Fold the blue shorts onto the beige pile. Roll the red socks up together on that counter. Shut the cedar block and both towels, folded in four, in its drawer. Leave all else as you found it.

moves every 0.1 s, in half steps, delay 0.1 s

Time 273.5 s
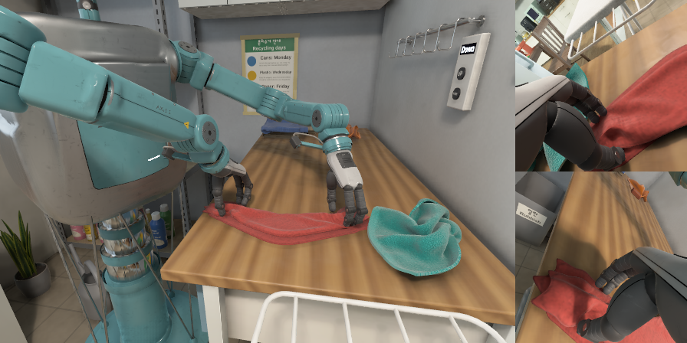C521 R483576393500600500559500581051t515514624i521580625m504580625e434496318 L546576381500600500472500596049t516485624i521421625m504421625e513527470

R500472500 L500470498e508482503
R500466500 L500464500
R500466500 L500466502
R500466500 L500464500
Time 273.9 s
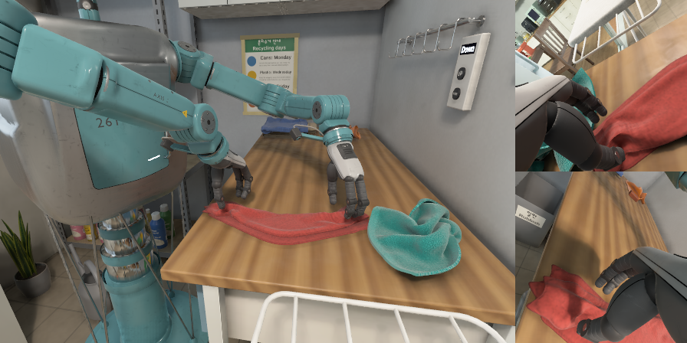C521 R483569393500600500559500581051t515513624i521580625m504580625e434492318 L546569381500600500472500596049t516485624i521421625m504422625e514523471

R500468500 L500466500
R500482500e498482500 L500480500
hold
R500500500
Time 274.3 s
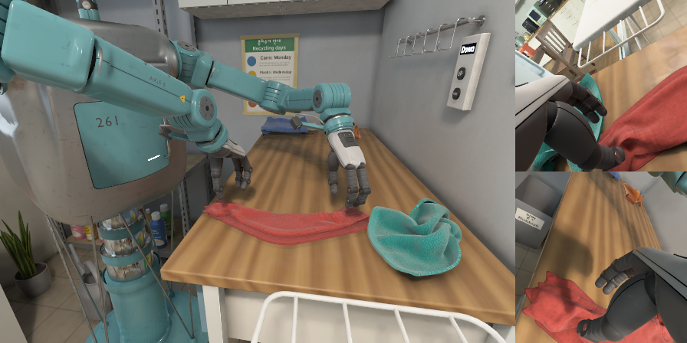C521 R483565393500600500559500581051t515513624i521580625m504580625e433488317 L546564381500600500472500596049t516485624i521421625m504422625e515521471

hold
hold
R500502500500506500500
R500502500500514500500 L498502500
R500506500500522500500 L498506500
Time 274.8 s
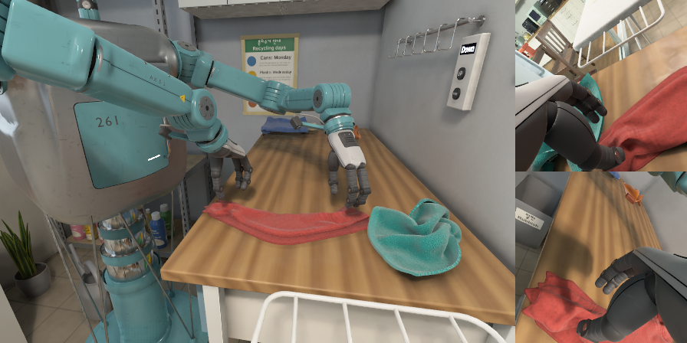C521 R483565393500600500561500579051t515513624i521580625m504580625e433488317 L546565381500600500472500596049t516485624i521421625m504422625e515521471

R500508500500526500500 L498510502
R500510500500530500500 L498512502
R500510502500530500500 L498512500
R500512500500530500500 L498512500
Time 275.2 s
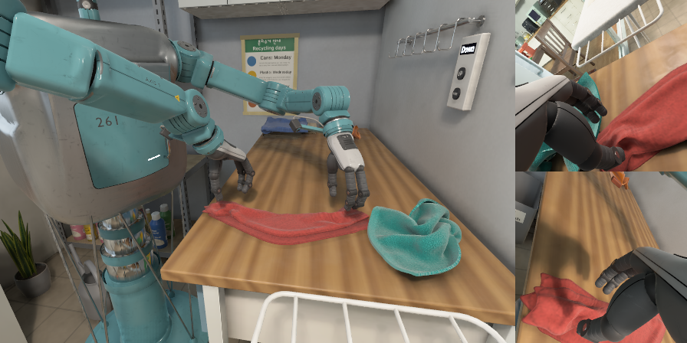C521 R483567393500600500576500566051t515513624i521580625m504580625e433493317 L545567381500600500472500596049t516485624i521421625m504422625e514522471

R500514500500530500500 L498514500
R500514500500532500500e504528504 L500516502
R500514500500530500500e505526509 L500516500
R502514500500522500500e503524506 L500516500
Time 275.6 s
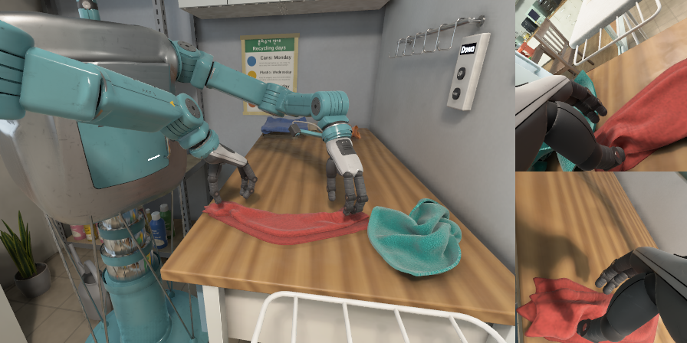C521 R483570393500600500588500547051t515513624i521580625m504580625e433500317 L545570381500600500472500596049t516485624i521421625m504422625e514524471

R500516502500514500500e501522506 L500516500
R500520500e502518504 L500520500
R500522500500502500500e500516502 L500522500
R500520500e500512502 L500520500
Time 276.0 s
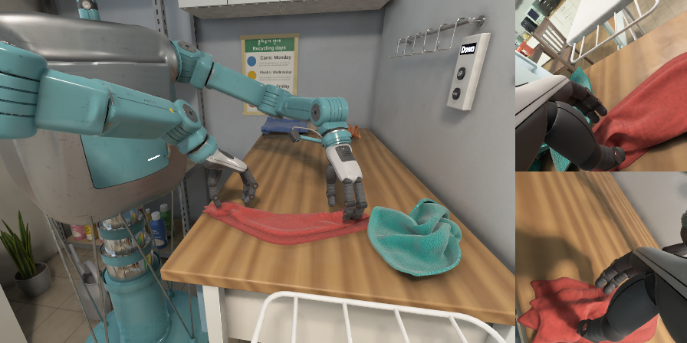C521 R484573393500600500592500539051t515513624i521580625m504580625e434504318 L545574381500600500472500596049t516485624i521421625m504422625e513526471

R500514500 L500512500
R498508500
L500502500
hold
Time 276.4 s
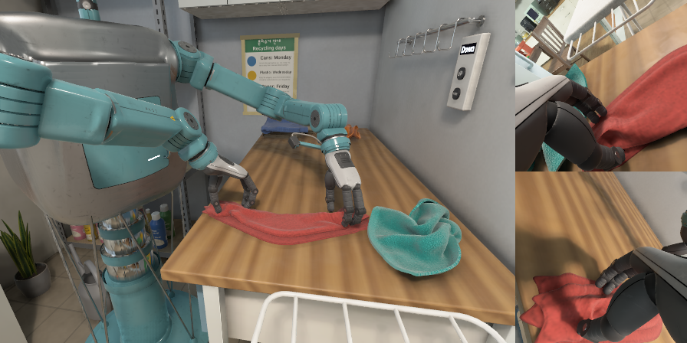C521 R483576393500600500592500539051t515514624i521580625m504580625e434505319 L545576381500600500472500596049t516485624i521421625m504422625e513526471

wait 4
R500502500 L500502500
hold
R500502500 L500504500
R500502500
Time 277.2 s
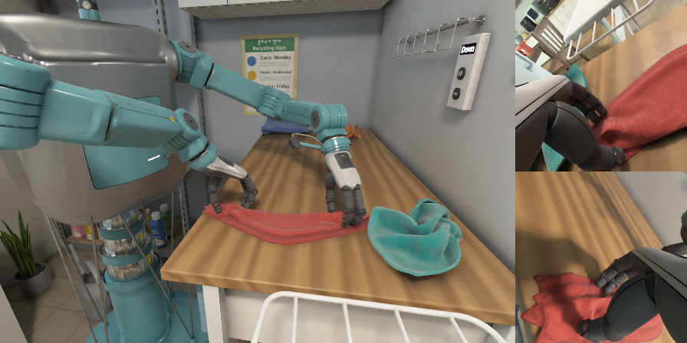C521 R483576393500600500592500539051t515514624i521580625m504580625e434505319 L545576381500600500472500596049t516485624i521421625m504421625e513526471

L500502500
R500502500 L500502500
hold
hold
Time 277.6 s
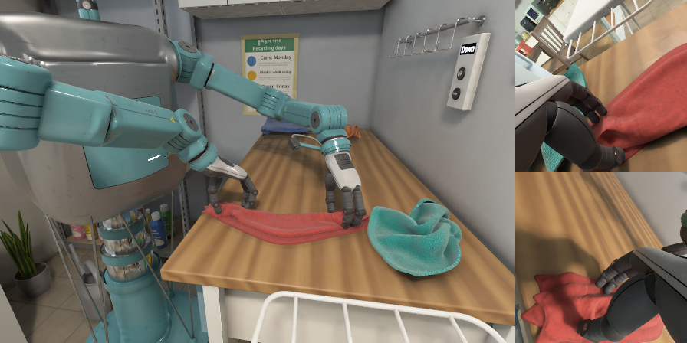C521 R483577393500600500592500539051t515514624i521580625m504580625e433506319 L545577381500600500472500596049t516485624i521421625m504421625e513526471

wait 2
R500500500500498500500 L502500504
R502502502500496500500 L503502512500496500500
R502502504500492500500 L505502525500490500500
R503502506500488500500 L506502533500486500500
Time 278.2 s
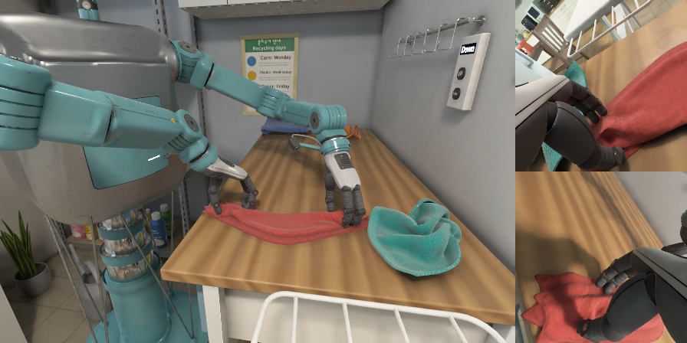C521 R484577393500600500591500542051t515514624i521580625m504580625e434505319 L545577384500600500468500595049t516485624i521421625m504421625e513526473

R503502506500486500500 L508502539500486500500
R503502506500484500500 L507504541500486500500
R503502508500484500500 L507504541500484500500
R505502509500486500500 L507504541500484500500i500501500
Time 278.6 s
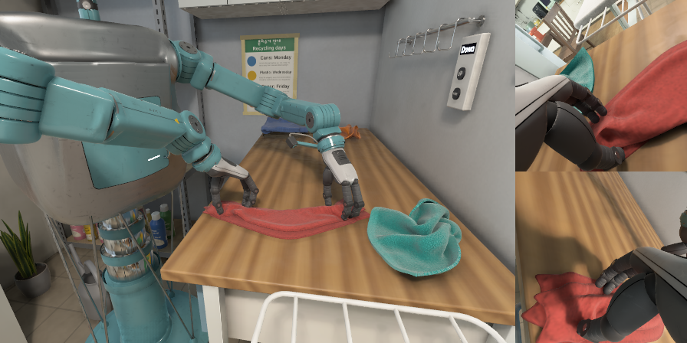C521 R484577395500600500586500551051t515513624i521580625m504580625e434504320 L547577392500600500458500591049t516485624i521421625m504421625e511526481

R505502507500486500500 L509504541500484500500m500499501
R507502507500484500500t500501500 L507504541502484500500i500501501
R507502507500484500500 L507504541502484500500
R507502507502484500500 L505506541502484500500
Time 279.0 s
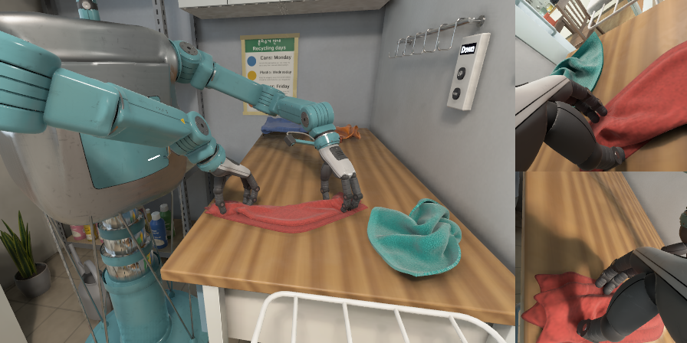C521 R486577396500600500579500561051t515514624i521580625m504580625e436501321 L548577400501600500448501585050t516485624i521421626m504420625e509524488

R509502505500484500500 L505506543500484502500
R511502505500484500500 L505504543502484502500m500501500
R511502507500484500500 L505504543502484500500
R511502507500484500500 L505506543502484500500i499501499
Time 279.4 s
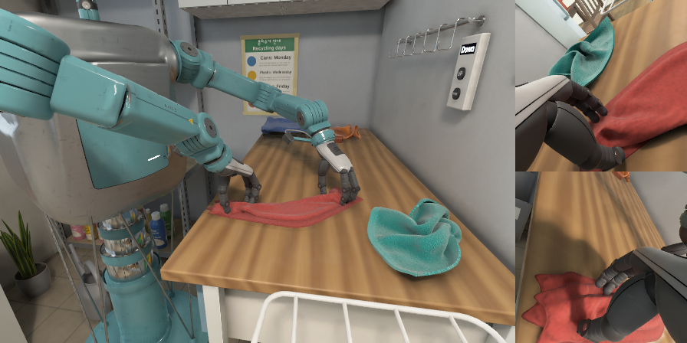C521 R488577398501600500571499571051t515514624i521580625m504579625e438498323 L549577410501600499437501578049t516485624i521421626m504421625e507522496

R511502505500484502500m500501500 L503506543502484502500
R513502506500484502500 L503504543502484502500
R515502506500484500500 L505504543502482500500
R515502506500484500500 L505504543502482500500
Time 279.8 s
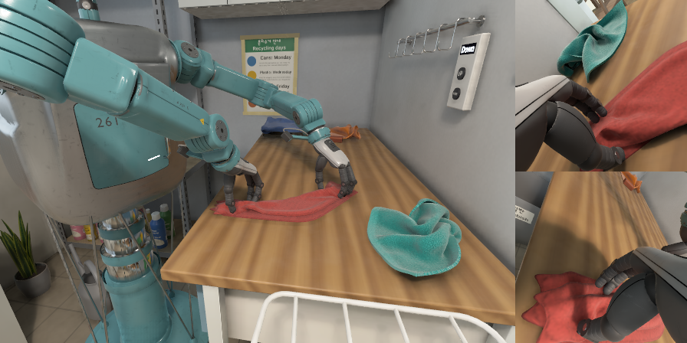C521 R490577399500600500563500578051t515514624i521580625m504579625e441494327 L550577418501600500429501571049t516485624i521422625m504421625e505520502

R515502506500482500500 L503504543500484502500
R517502506500482500500 L503506543500482502500
R517502506500482500500 L503504543502482502500i501500500
R517504506500482500500 L501504542502482502500
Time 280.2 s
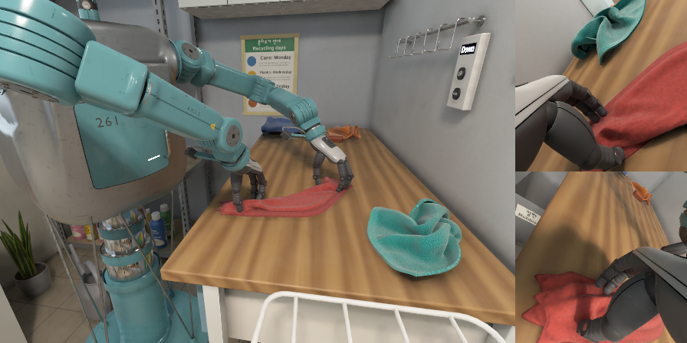C521 R494577400500600500551500586051t515514624i521580625m504580625e442497329 L551577428500600500420501560049t516485624i521422625m504421625e502516508

R519502506500482500500t501501500 L501506542502482500500m499500501
R522502504500482500500 L501506542502480500500i500499501
R526504505500480500500 L503506545502480502500
R526504505500480500500m500502501 L501506544500480502500
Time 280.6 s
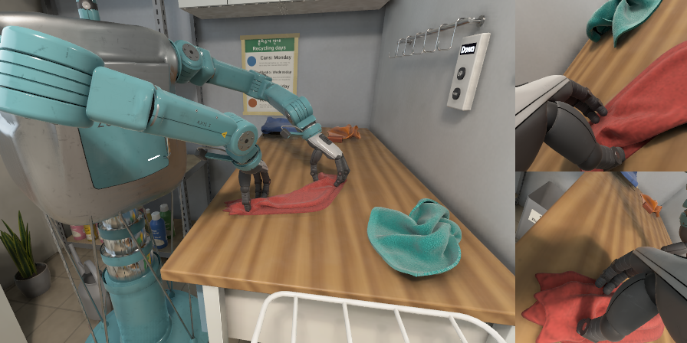C521 R499577402500600500538500592050t516514624i521580625m504580625e442505332 L551577436501600500412501548049t516485624i521421626m504421626e500512512

R528502505500478500500t499500500 L501506542500478502500
R530502505500478500500 L501506542502478502500
R528504505500482500500 L502506538502480502500
R522502502500486500500 L500506532502484502500
